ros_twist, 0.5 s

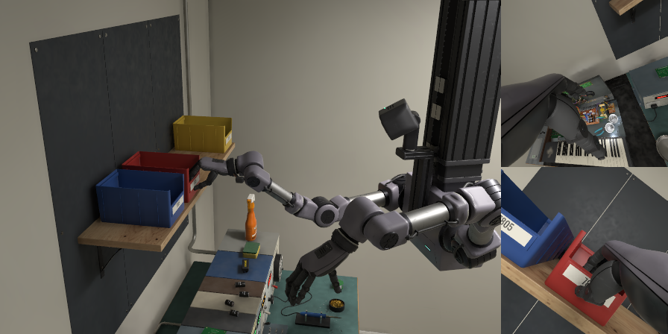R 836 -225 48, 67 -14 -73, 71 -15 68, 6, tips 15 30 124, 21 55 125, 5 47 124, -11 48 122, -30 54 110. L 592 425 17, 0 0 -100, -100 0 0, 96, tips 15 12 123, 26 -105 124, 5 -106 125, -16 -106 122, -40 -102 103. Base. Camera 920 1400 705, -16 -92 -35, -98 17 0

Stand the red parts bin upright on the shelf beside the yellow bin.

right_twist: {linear: {x: -0.008, y: 0.002, z: 0.041}, angular: {x: 0.00, y: 0.00, z: 0.00}}
right_gripper: {position: 0.000}
right_thumb: {thumb_x: 0.001, thumb_y: 0.006, thumb_z: -0.003}
right_index: {index_x: 0.000, index_y: -0.005, index_z: -0.001}
right_middle: {middle_x: 0.000, middle_y: -0.005, middle_z: -0.002}
right_ring: {ring_x: 0.000, ring_y: 0.000, ring_z: 0.000}
right_little: {little_x: 0.000, little_y: -0.002, little_z: -0.001}
left_twist: {linear: {x: 0.000, y: 0.000, z: 0.000}, angular: {x: 0.00, y: 0.00, z: 0.00}}
left_gripper: {position: 0.096}
left_thumb: {thumb_x: 0.000, thumb_y: 0.000, thumb_z: 0.000}
left_index: {index_x: 0.000, index_y: 0.000, index_z: 0.000}
left_middle: {middle_x: 0.000, middle_y: 0.000, middle_z: 0.000}
left_ring: {ring_x: 0.000, ring_y: 0.000, ring_z: 0.000}
left_little: {little_x: 0.000, little_y: 0.000, little_z: 0.000}
cmd_vel: {linear: {x: 0.000, y: 0.000}, angular: {z: 0.000}}
